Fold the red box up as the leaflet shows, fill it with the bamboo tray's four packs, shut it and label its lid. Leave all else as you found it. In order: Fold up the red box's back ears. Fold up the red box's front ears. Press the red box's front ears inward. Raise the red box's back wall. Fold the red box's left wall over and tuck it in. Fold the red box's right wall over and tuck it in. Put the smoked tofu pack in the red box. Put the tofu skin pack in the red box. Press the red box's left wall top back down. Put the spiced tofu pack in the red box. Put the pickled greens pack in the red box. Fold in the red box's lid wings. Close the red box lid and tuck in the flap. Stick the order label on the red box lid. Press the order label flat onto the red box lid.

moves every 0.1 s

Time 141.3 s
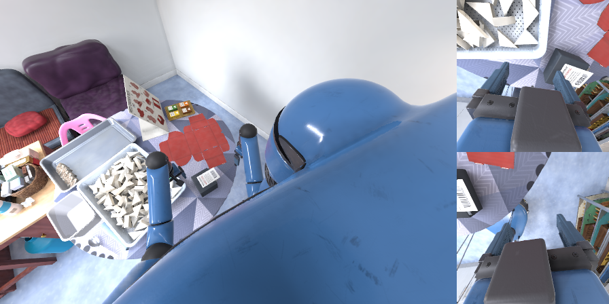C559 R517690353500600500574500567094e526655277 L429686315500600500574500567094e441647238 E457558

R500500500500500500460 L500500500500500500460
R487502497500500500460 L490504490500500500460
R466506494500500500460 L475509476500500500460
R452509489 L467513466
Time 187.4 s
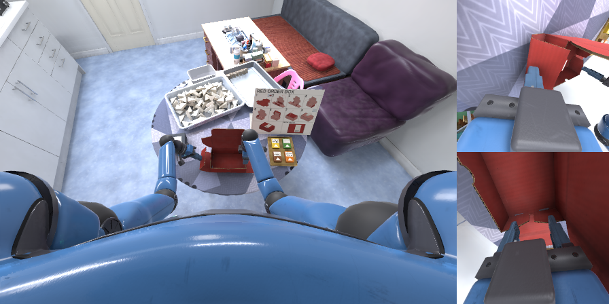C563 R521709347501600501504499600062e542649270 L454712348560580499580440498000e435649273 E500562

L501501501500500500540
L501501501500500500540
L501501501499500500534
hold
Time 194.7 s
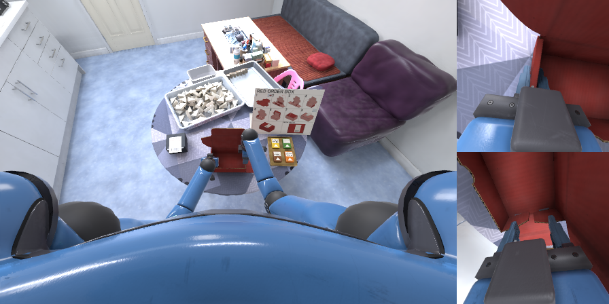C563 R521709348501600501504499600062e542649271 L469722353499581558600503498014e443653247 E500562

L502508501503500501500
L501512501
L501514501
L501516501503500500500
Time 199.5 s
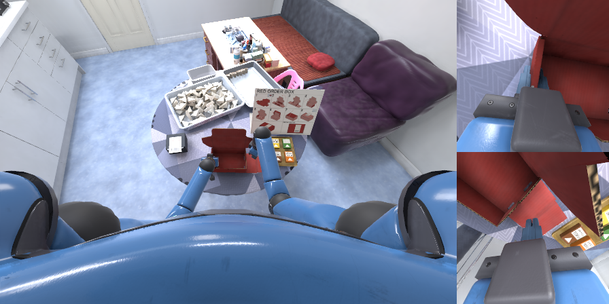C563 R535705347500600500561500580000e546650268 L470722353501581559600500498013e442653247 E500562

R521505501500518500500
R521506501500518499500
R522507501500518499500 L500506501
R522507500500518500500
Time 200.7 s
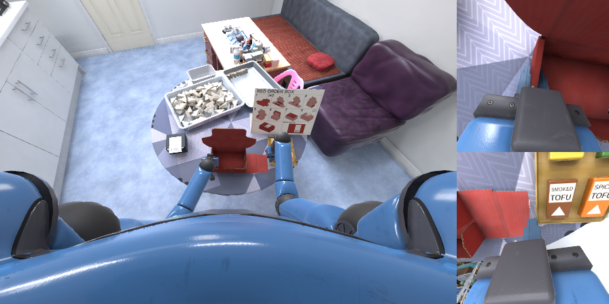C563 R561716346500600500600500508000e552650268 L470722353501581559600500498013e442653247 E500562

R506511501501510500500
R503504501500504500500
hold
hold
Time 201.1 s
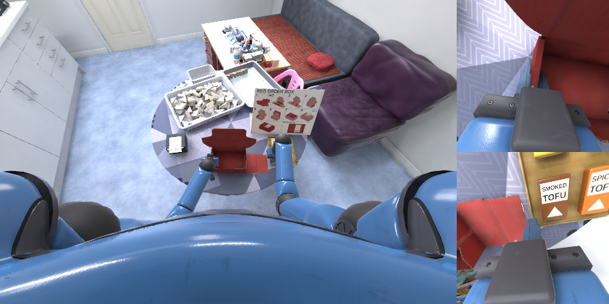C563 R563719346500600500600500498000e552650268 L470722353501581559600500498013e442653247 E500562

hold
R498501500 L500503501
R496501500 L499500501
R495500500 L496499501
R496500499 L492500501
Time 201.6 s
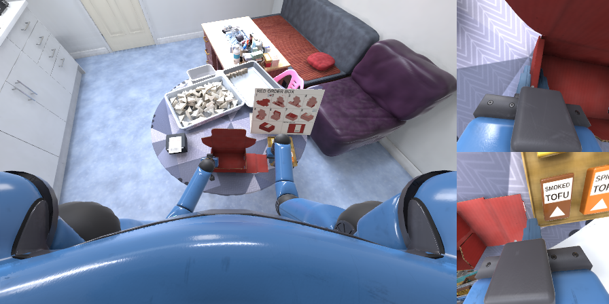C563 R561719346500600500600500498000e552650267 L469722352501581559600500498013e442653245 E500562

R496500498 L490500501
R495500498500501500500 L490501500
R495500499 L493504500
R496500499 L497507500
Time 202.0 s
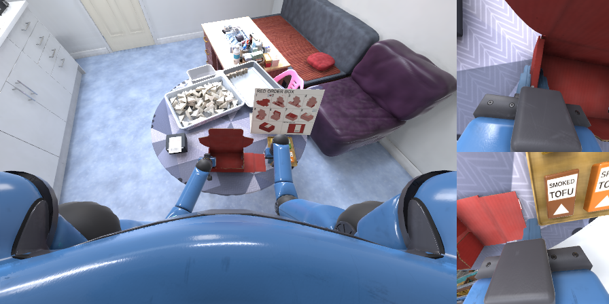C563 R559719346500600500600500497000e551650267 L466722353501581559600499499013e441653245 E500562

hold
R499501500 L499507500
hold
hold
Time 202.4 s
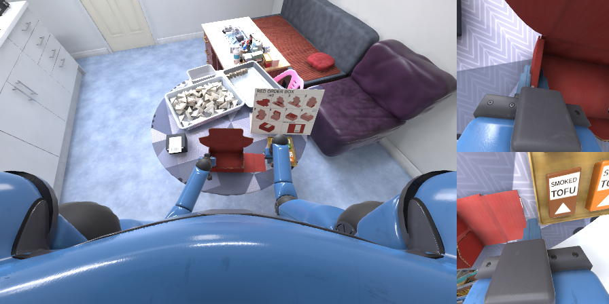C563 R559719345500600500600500497000e551650267 L466722353501581558600500498013e442653246 E500562

hold
R498509503 L499506501
R496517505500499500500 L499506502
R497517504
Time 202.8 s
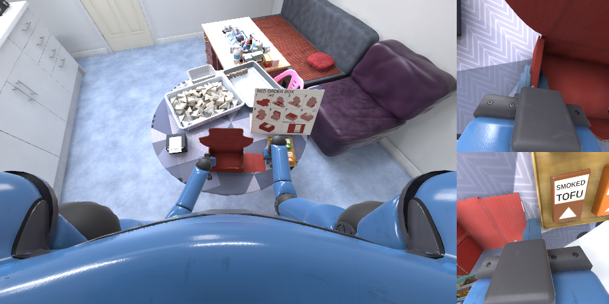C563 R558724346500600500600500498000e551650268 L466722354501581558600500498013e442653246 E500562

R498512503 L499506502
R497507502
R496503501
R496502500
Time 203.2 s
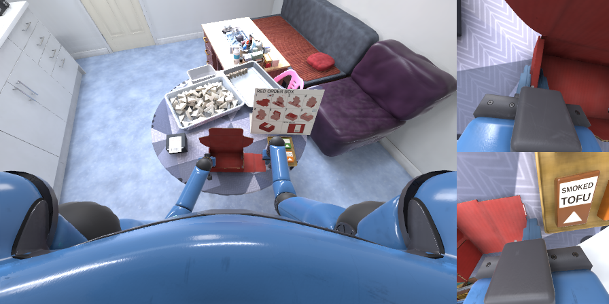C562 R557726347500600500600500498000e551650270 L466722354501581558600500498013e442653247 E500562

R496501500
R496498501
R496494501500500502500
R496491500500500508500
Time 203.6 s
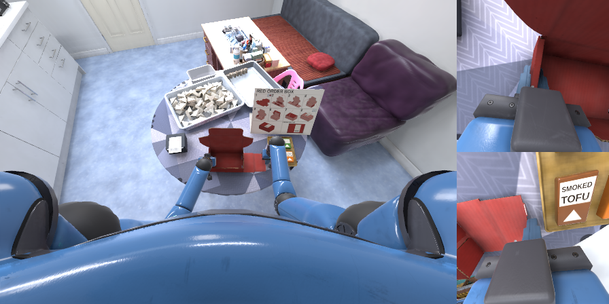C563 R556724347498600500600502498000e550650269 L465722353501581558600500498013e441653246 E500562

R495489500500500515500
R493488501500500519500
R491486501500500520500
R489487501500500519500
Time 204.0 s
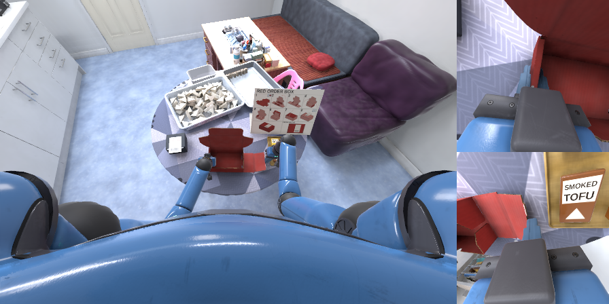C563 R554718347472596501596528498000e553650269 L465722354501581558600500498013e441653246 E500562

R488488501500500519500
R486489501500500519500
R485490501500500519500
R484492501500500517500
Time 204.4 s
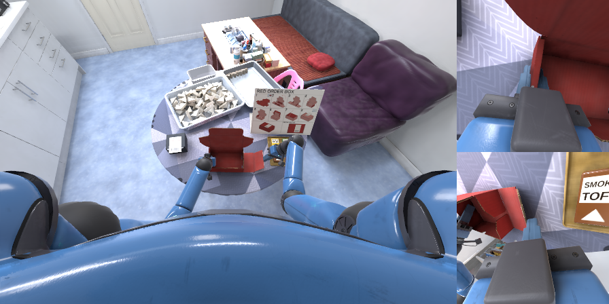C563 R549714347450586501586550498000e557649271 L466722354501581558600500498013e442653246 E500562

R485494501500500514500
R490497501500500508500
R496499501500500503500
hold
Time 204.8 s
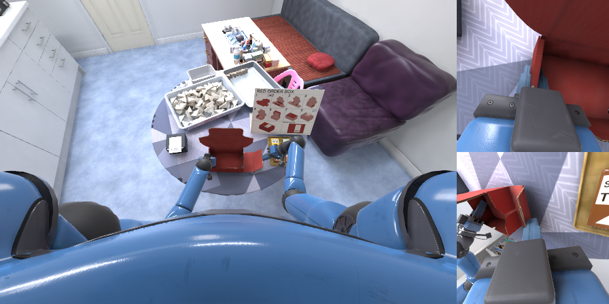C563 R545712347439579501579561499000e558648272 L466722354501581558600500498013e442653246 E500562

hold
R492500501
R485500501
R482505501500500497500
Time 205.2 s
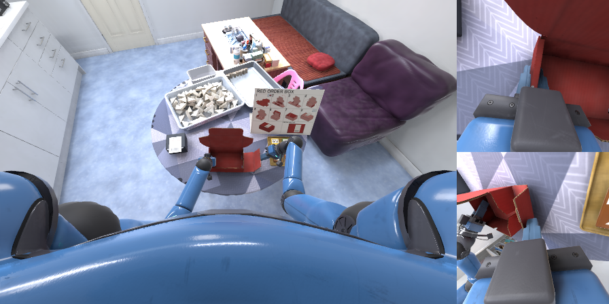C563 R542712347439579501579561499000e557649272 L466722354501581558600500498013e442653246 E500562

R484511501500500494500
R492522501500500492500
R499528501499500492500
R497512501499500497500
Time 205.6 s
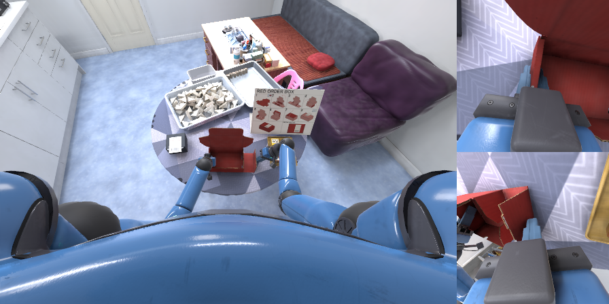C563 R539720347447585501585553498000e555649271 L466722354501581558600500498013e442653246 E500562

R493490501500500502500
R487481501500500506500
R485482501500500507500
R489489501500500505500
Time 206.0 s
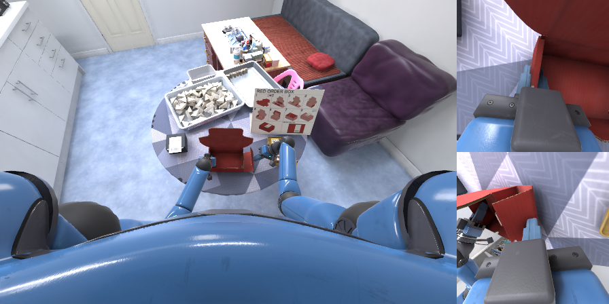C563 R534713347441581501581559498000e554649270 L466722354501581558600500498013e442653246 E500562

hold
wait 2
R499501501500500500540
R499501501500500500540
R499501501500500500540
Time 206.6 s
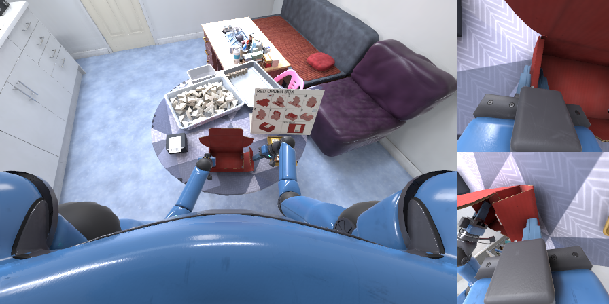C563 R534712347440580501580560498000e554649270 L466722354501581558600500498013e442653246 E500562

R499501501500500500540
R499501501500500500540
R499501501500500500531
hold
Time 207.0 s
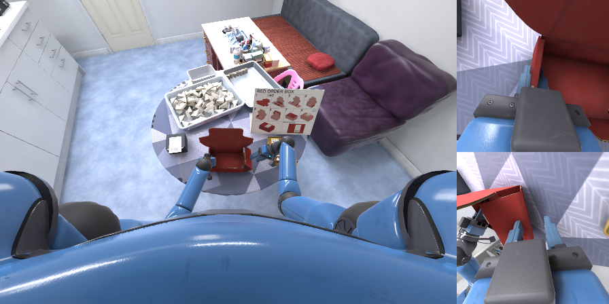C563 R534712347440580501580560498048e554649270 L466722354501581558600500498013e442653246 E500562

hold
R493499501
R481495501
R472493501500500499500
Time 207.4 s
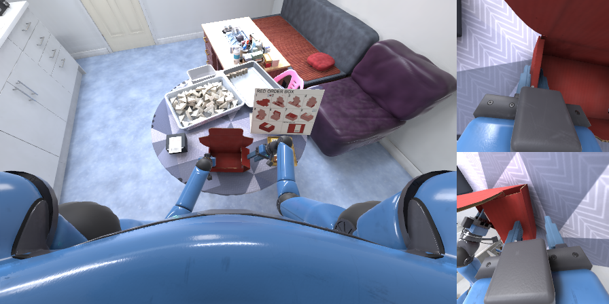C563 R529711347440580502580560498048e553650269 L466722354501581558600500498013e442653246 E500562

R468495501500500497500
R469499501500500496500
R473503501499500497500
R480504502501501496500
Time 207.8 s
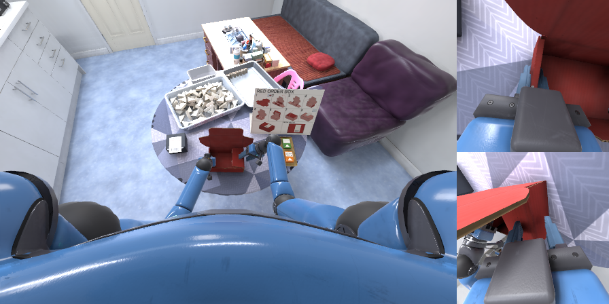C563 R517710347444583502583556498048e549650268 L466722354501581558600500498013e442653246 E500562

R489503503505502493500
R496503504507504491500
R498503504508504491500
R498503504508504491500
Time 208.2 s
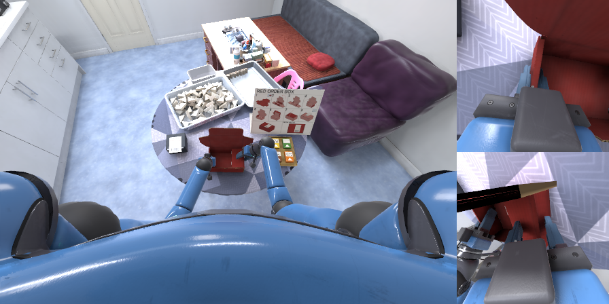C563 R515711348454588512588547499048e548651262 L466722354501581559600500498013e442653246 E500562

R498502504508505491500
R499503505508504491500
R499504505509503491500
R499504505510503491500
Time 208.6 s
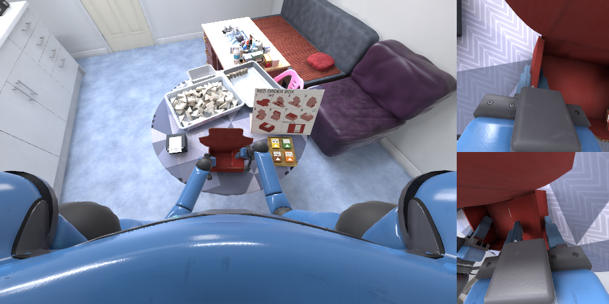C563 R514712350469591528594533499048e547653256 L466722354501581559600500498013e442653246 E500562

R499504504510503491500
R499504504509503491500
R499504504509503492500
R499505505510503491500
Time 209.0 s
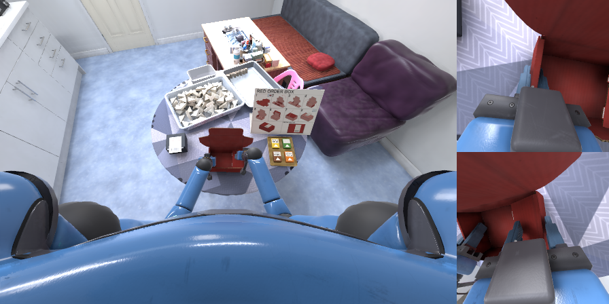C563 R514713351483589542598520498048e547653251 L466722354501581559600500498013e442653246 E500562

R499507505512502489500
R500509505513501488500
R501509505513501487500
R501506504510501490500
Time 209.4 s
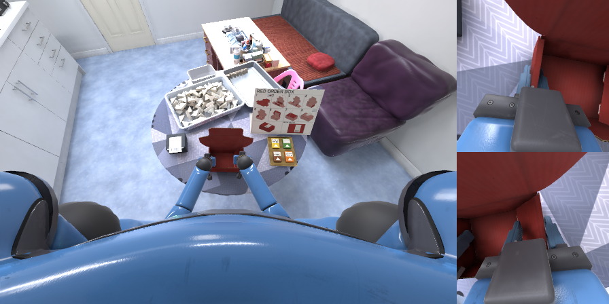C563 R514715352500581558600502498049e547653248 L466722354501581559600500498013e442653246 E500562

hold
R500503501
hold
hold
R508510501500500500490 L500506502502500500490
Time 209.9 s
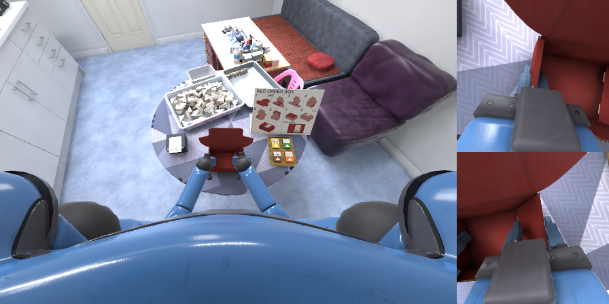C563 R514716353501580561600500498048e547653247 L466722354501581559600500498013e442653246 E500562

R515516501500500500490
R512514501499500499460
R505508501499500499460
R501503501500500498460
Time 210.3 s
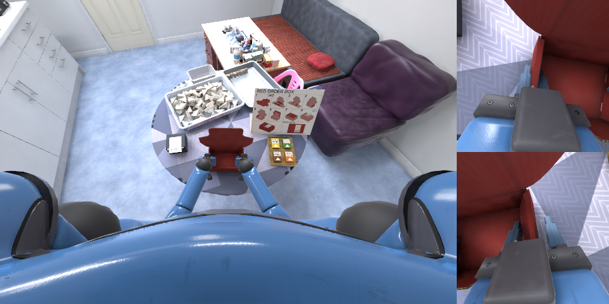C563 R518720353501580560600500498048e548653246 L466722354501581559600500498013e442653246 E500562

R501501501500500497500
hold
R501501501499501498460
R503502501499501498466
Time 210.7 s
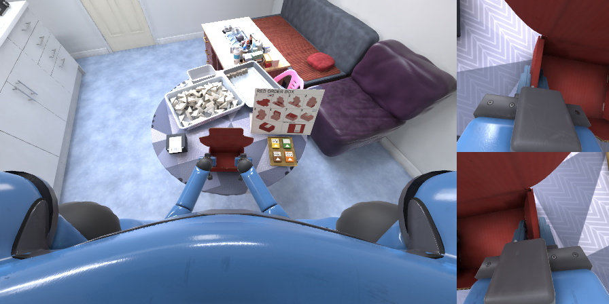C563 R517719353502580561600498498025e548653247 L466722354502581559600499498013e442653247 E500562

hold
hold
hold
hold
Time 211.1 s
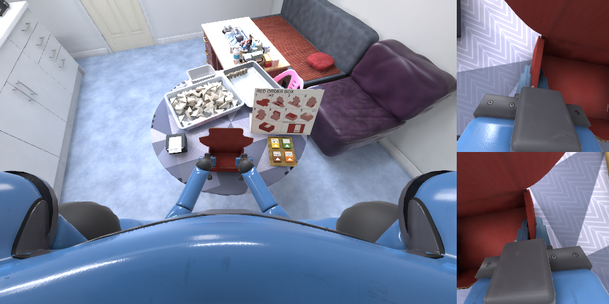C563 R518720353502579561600499498016e548653246 L466722354501581559600500498013e442653246 E500562

hold
R500506501499500496495
R500510501
R500514501
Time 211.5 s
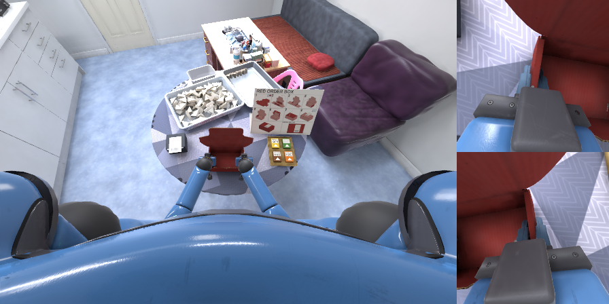C562 R518720353502579561600499499016e547653247 L466722355501581559600500498013e442653248 E500562

R500518501499501498500
R500519500
R500519500
hold
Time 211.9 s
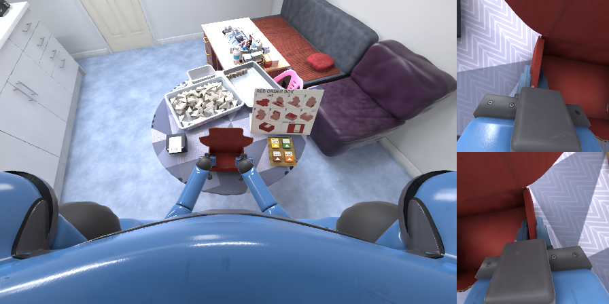C562 R518721354502579561600499498017e547653248 L466722355501581559600500498013e442653248 E500562

R500518500499500497505
hold
R500517501500501498500
R500516501500501498490
R500512501
